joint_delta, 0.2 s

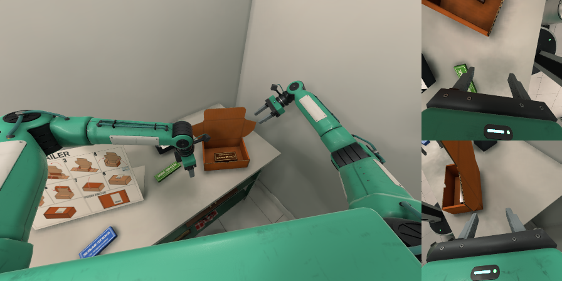R joints 52 45 -37 65 100 -91 -78, 690 -364 175, 3 70 -71, 100 -5 -1, 62. L joints 86 24 -103 112 81 -77 11, 469 32 123, 1 0 -100, -98 -19 -1, 76. Torso joints 744. Base. Head -9 49. Camera 134 -13 672, 65 -10 -75, -15 -99 0

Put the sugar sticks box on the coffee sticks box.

R499500500499499501499500 L497579477581473510550500 T501 B500500500
